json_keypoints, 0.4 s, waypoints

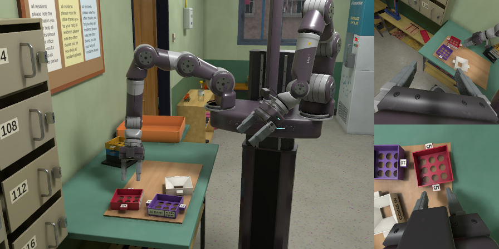R 335 -470 873, 44 14 -89, 31 -95 1, 47. L 337 -14 1110, 39 -64 -67, -82 -57 8, 94. Base. Camera 1483 212 1515, -89 -34 -30, -36 93 0
{"right": {"points": [282.1, -486.7, 979.7, 324.6, -438.3, 873.1, 345.5, -501.7, 873.6]}, "left": {"points": [290.3, 62.6, 1189.6, 290.3, -46.7, 1114.1, 383.2, 18.8, 1105.4]}, "base": [0.0, 0.0, 0.000]}

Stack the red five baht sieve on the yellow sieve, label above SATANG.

{"right": {"points": [293.0, -483.5, 933.7, 335.3, -433.8, 827.7, 356.7, -497.1, 827.6]}, "left": {"points": [290.4, 62.7, 1189.4, 290.4, -46.7, 1114.0, 383.3, 18.8, 1105.3]}}
